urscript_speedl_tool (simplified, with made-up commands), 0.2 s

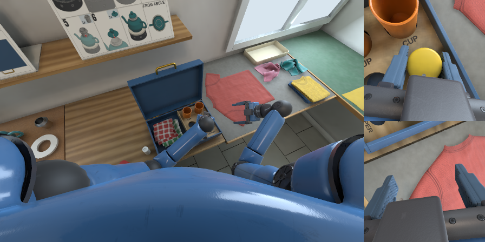R 312 655 381, -53 78 34, -8 -45 89, 93. L 143 727 396, 14 79 60, 98 -1 -22, 49. Base. Head 0 63. Camera 782, 0 89 45, 100 0 0

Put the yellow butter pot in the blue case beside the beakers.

right: speedl(in_tool([0.000, 0.000, 0.000, 0.00, 0.00, 0.00]), a=5)
right: rq_move(4)
left: speedl(in_tool([0.059, 0.001, -0.116, 0.00, 0.00, 0.00]), a=5)
left: rq_move(81)
set_base([0.000, 0.000, 0.00])
set_head([0.00, 0.00])
